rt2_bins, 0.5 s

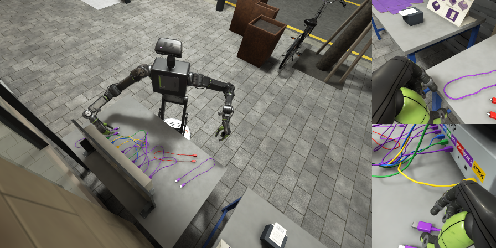R 437 -407 54, -31 53 -79, 85 52 1, 19, tips 15 23 124, 15 71 125, 6 44 74, -10 40 66, -22 39 60. L 398 459 180, 40 -44 -81, -74 -67 0, 18, tips 15 -24 124, 15 -70 125, 7 -43 74, -10 -41 66, -21 -39 59. Base. Camera 1108 235 1310, -57 -3 -82, -16 98 8

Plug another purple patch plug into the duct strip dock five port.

0 127 129 123 127 129 137 206 128 128 128 128 128 128 128 128 128 128 128 128 128 128 128 128 128 128 128 128 128 208 128 128 128 128 128 128 128 128 128 128 128 128 128 128 128 128 128 128
